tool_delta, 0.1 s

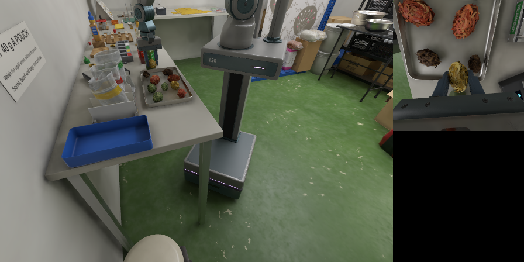R -228 351 926, 0 100 0, -90 0 -44, 36. Base. Camera 1236, 0 66 75, 100 0 0

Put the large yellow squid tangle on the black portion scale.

R493535487500500483496 B500500500
